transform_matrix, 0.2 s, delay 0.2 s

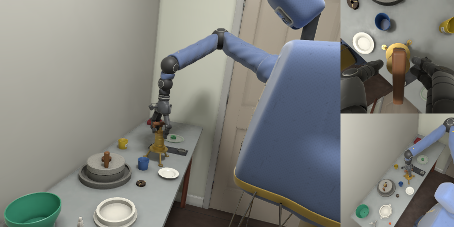R 645 -151 163, -1 0 -100, 89 -46 -1, 71, tips 0 -48 177, 15 46 178, -15 46 178. Base. Camera 27 869 579, 47 -84 -25, -85 -51 11
matrix: 0.458 0.889 -0.007 0.645 0.889 -0.458 0.001 -0.151 -0.003 -0.007 -1.000 0.163; gripper: 0.071; thumb: 0.000 -0.048 0.177; index: 0.015 0.046 0.178; middle: -0.015 0.046 0.178
base: 0.000 0.000 0.000

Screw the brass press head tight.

matrix: 0.458 0.889 -0.006 0.645 0.889 -0.458 0.002 -0.151 -0.001 -0.007 -1.000 0.164; gripper: 0.060; thumb: 0.000 -0.041 0.177; index: 0.015 0.040 0.178; middle: -0.015 0.040 0.178
